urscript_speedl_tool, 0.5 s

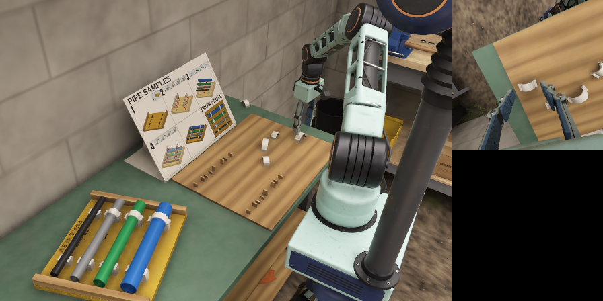R 300 871 1291, -1 100 0, -66 -1 -75, 65. Base. Camera 943, 1 61 79, 100 -2 0

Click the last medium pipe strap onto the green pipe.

speedl(in_tool([-0.001, -0.001, 0.038, 0.00, 0.00, 0.00]), a=5)
rq_move(135)
set_base([0.000, 0.000, 0.000])
